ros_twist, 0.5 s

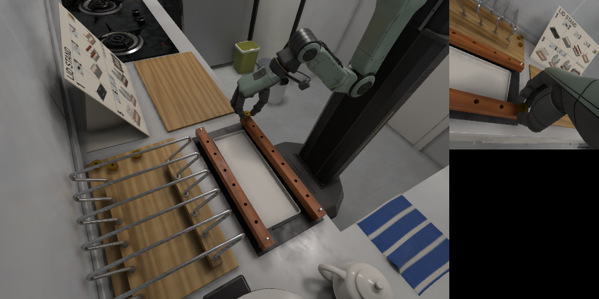R 457 -40 71, 0 0 -100, 94 -33 0, 16, tips 16 39 147, 31 72 149, 8 76 150, -13 52 68. Base. Camera 834 435 620, -33 -52 -79, -89 44 9

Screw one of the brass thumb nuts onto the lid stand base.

twist: {linear: {x: 0.001, y: 0.001, z: 0.000}, angular: {x: -0.01, y: 0.00, z: -0.75}}
gripper: {position: 0.001}
thumb: {thumb_x: 0.002, thumb_y: 0.000, thumb_z: 0.000}
index: {index_x: 0.000, index_y: 0.000, index_z: 0.000}
middle: {middle_x: 0.000, middle_y: 0.000, middle_z: 0.000}
ring: {ring_x: 0.000, ring_y: 0.000, ring_z: 0.000}
cmd_vel: {linear: {x: 0.000, y: 0.000}, angular: {z: 0.000}}
